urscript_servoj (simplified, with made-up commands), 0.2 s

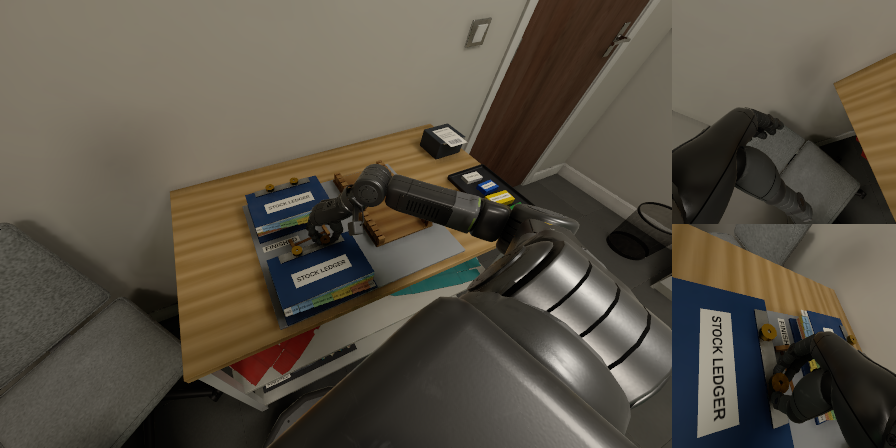R joints 12 59 -24 109 66 -55 -14, 409 -293 84, -1 -1 -100, 76 64 -1, 18, tips 13 30 124, 24 64 125, 6 63 124, -10 40 59, -21 39 53. L joints 86 34 -50 97 58 -106 47, 525 172 440, 0 0 -100, -100 0 0, 96, tips 15 12 123, 21 -106 124, 4 -106 125, -13 -107 122, -28 -104 102. Torso joints 374. Base. Head -38 50. Camera 54 -49 662, 50 -39 -77, -62 -79 0
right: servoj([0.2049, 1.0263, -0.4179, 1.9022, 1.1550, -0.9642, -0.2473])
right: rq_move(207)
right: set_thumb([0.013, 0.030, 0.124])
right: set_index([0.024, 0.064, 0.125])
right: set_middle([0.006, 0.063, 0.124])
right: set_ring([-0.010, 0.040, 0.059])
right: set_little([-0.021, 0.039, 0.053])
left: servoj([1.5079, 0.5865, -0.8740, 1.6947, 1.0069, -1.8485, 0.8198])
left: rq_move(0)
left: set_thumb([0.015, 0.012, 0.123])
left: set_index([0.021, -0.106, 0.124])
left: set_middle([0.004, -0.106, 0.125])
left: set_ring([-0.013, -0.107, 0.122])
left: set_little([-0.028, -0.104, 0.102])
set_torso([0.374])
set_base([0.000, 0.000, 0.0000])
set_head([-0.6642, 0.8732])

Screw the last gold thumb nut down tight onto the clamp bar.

right: servoj([0.0475, 0.8092, -0.2338, 2.0589, 0.6022, -1.1797, 0.3537])
right: rq_move(246)
right: set_thumb([0.019, 0.044, 0.120])
right: set_index([0.022, 0.055, 0.123])
right: set_middle([0.006, 0.057, 0.122])
right: set_ring([-0.010, 0.041, 0.058])
right: set_little([-0.021, 0.040, 0.052])
left: servoj([1.5047, 0.5892, -0.8736, 1.6966, 1.0065, -1.8461, 0.8191])
set_torso([0.375])
set_base([0.000, 0.000, -0.0002])
